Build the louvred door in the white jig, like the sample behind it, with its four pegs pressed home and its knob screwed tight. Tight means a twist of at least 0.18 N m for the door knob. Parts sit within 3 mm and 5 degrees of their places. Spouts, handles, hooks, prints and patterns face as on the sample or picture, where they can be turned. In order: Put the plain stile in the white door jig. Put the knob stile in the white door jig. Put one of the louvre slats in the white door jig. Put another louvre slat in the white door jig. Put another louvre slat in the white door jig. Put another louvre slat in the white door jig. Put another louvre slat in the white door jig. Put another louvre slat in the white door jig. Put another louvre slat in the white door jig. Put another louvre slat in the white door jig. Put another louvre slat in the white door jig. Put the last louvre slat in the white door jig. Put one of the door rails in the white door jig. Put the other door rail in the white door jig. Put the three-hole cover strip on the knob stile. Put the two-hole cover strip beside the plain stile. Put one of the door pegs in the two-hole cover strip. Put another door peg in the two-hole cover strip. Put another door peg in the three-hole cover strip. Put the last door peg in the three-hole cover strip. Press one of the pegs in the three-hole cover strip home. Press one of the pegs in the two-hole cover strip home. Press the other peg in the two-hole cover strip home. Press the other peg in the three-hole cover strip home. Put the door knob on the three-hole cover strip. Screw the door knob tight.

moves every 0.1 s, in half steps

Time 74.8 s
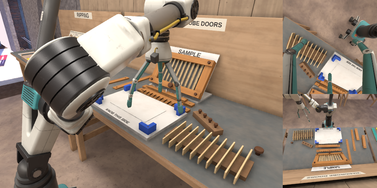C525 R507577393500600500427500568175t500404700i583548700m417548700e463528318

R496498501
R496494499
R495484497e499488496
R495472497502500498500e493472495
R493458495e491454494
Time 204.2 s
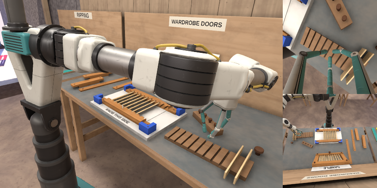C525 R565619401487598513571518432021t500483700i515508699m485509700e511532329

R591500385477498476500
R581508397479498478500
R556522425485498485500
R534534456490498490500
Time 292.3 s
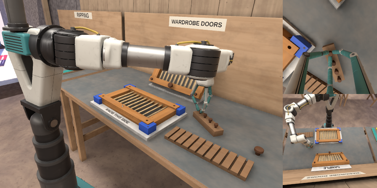C525 R573627464500600500584500446013t500490700i512509701m489508701e535539384

R496452501
R496420501
R493398504
R473390518e501466504
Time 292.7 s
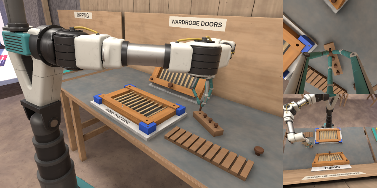C525 R572615465500600501584500446013t500491700i512509701m488508701e535536383

R449398537
R415428565
R389458586
R372482600
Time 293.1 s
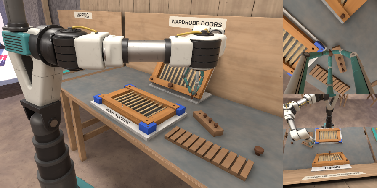C525 R559604475500600501584500446013t500491700i512509701m489508701e536532387

R364492604
R360496605500500502500e500498588
R360496605e497496593
R363496606e492496600
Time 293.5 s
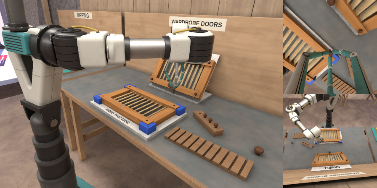C525 R537604492500600500584500446013t500491700i512509701m489508701e536531401

R363498606e487500605
R363498606e480500612
R360498605
R362498604
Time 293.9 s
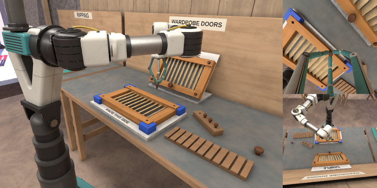C525 R515604509500600500584500446013t500491700i512509701m489508701e533531419

R362498604502500502500
R362498604
R362498604
R368496601
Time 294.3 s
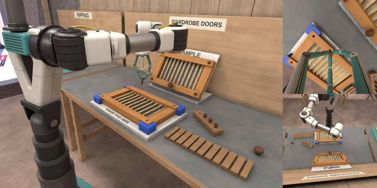C525 R493604526499600501584501446013t500491700i512509701m489508701e525531440

R376496593
R397496576
R422498557
R452498533
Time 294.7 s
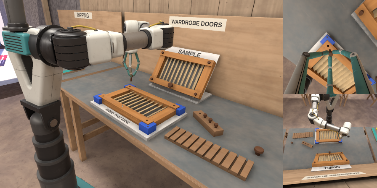C525 R477604539499600501584501446013t500491700i512509701m489508701e514532455

R477498515
hold
hold
hold
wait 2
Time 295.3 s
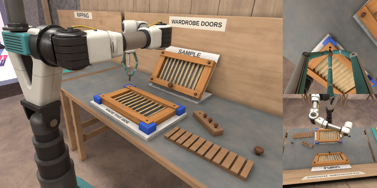C525 R475604540499600501584502446013t500491700i512509701m489508701e513532457

R498498498
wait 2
R496516501495500495500
R493534504492500491500
R491546504492500489500
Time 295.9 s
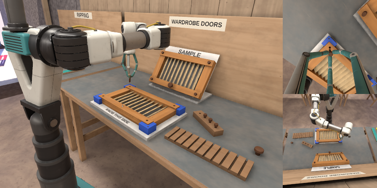C525 R475606540501600500584499446013t500491700i512509701m489508701e511532459

R491546504494500489500
R492536502
R496528501
R498522500
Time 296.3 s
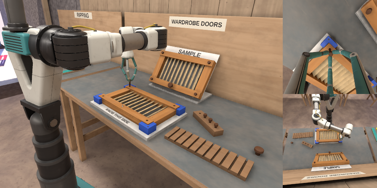C525 R475613540505600497584494446013t500491700i512509701m489508701e509534462

R498518498
R496518499e497504505
R496518499
R496520499
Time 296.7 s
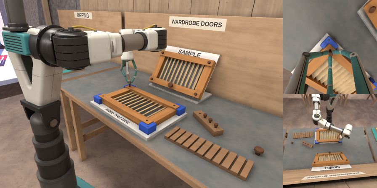C525 R475616540506600497584494446013t500491700i512509701m489508701e508535462

R498522498
R498516498
hold
hold
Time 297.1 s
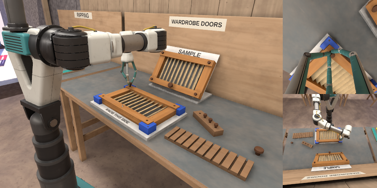C525 R475619540505600497584494447004t500497697i512503699m490503700e508537462

Rt500499502i494500499m505500499
Rt500499502i496502500m503501500
hold
Rt500497499i504502499m496502499
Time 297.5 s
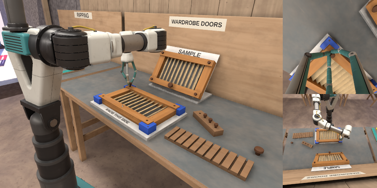C525 R475619540505600497584494447006t500496699i512503700m489503700e508537462

hold
Rt500497499m497503499
Rt500496499i504504499m496504499
Rt500494500i506504500m494504500
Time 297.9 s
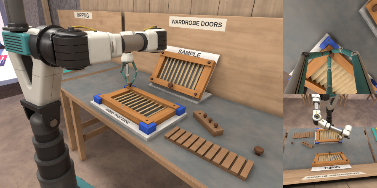C525 R475619540505600497584494446017t500490698i517506698m484507698e508537462

Rt500493501i505505501m493504501
Rt500492501m495503501
Rt500492501i501503501m498503501
Rt500493501
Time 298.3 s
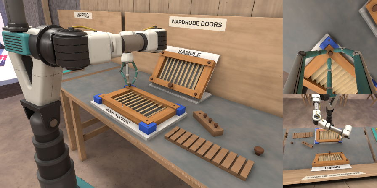C525 R475619540505600497584494446032t500480699i521511699m479511700e508537462

Rt500494501i500502500
Rm500501500
hold
hold
R498478498t500504500i498499500m503498500
